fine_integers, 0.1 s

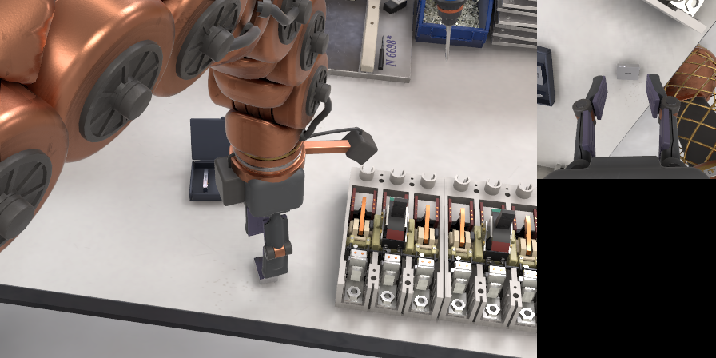R 565 234 48, 0 0 -100, -30 -95 0, 46. Camera 276 -159 675, 40 55 -73, 81 -59 1
56497,23447,4774,-31032,4814,36,4624

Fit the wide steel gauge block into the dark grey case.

56355,23297,4060,-30821,6028,35,4624
